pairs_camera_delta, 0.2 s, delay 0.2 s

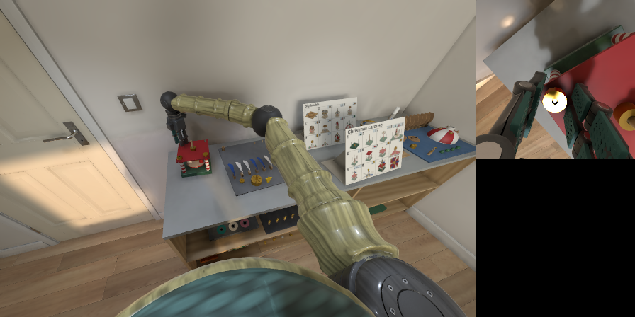R -325 -102 910, -1 75 67, 80 41 -44, 34. Base. Head -21 42. Camera 1489, 0 -74 -68

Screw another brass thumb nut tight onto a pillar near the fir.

position x=-1 y=+0 z=+0 rotation rx=-0.1 ry=-5.8 rz=-5.4
